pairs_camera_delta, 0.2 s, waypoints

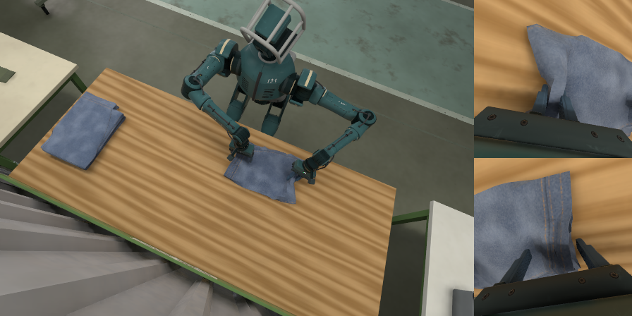R 26 -6 1155, 4 43 90, -92 -33 20, 88. L 276 108 1154, -46 52 72, -85 -49 -18, 20. Base. Camera 1112, 8 -38 -92

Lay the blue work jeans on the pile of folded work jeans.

R: position x=-7 y=-3 z=+1 rotation rx=+0.3 ry=-0.9 rz=+0.4 grip=+22 | L: position x=+0 y=+0 z=+2 rotation rx=+0.2 ry=+0.1 rz=+0.0 grip=-9
